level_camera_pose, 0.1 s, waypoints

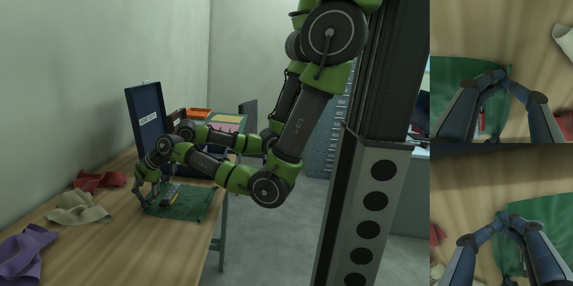R -186 498 1017, -9 100 2, 98 9 -17, 0, tips 0 -6 145, 12 4 147, -12 2 147. L -220 498 829, -9 100 1, -98 -9 17, 0, tips 0 7 145, 12 -3 147, -12 -2 146. Base. Camera 1356, 1 31 95, 100 -5 0
R453624504491600502598509483000t500500500i500500500m500500500 L445625457491600501402491517000t500500500i500500500m500500500 B500500500

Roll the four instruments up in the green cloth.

R456622504487599502598514483000t500531479i500474485m500474485 L447623457486599502402486517000t500470480i500525485m500523485
